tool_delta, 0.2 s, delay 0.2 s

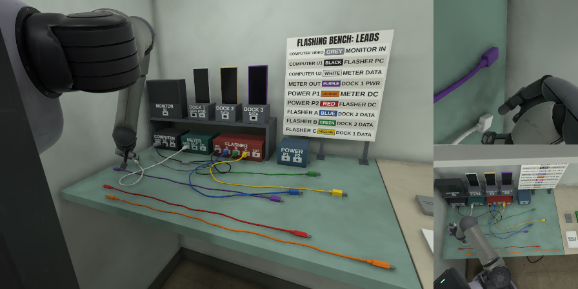R -336 338 861, 29 72 62, -91 0 42, 15, tips 12 20 104, 13 59 105, 6 36 62, -8 34 55. Base. Camera 362, -2 33 95, 100 5 0

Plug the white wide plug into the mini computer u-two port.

R481499472500500500501t500499501i500501500m500500500r500500500 B500500500
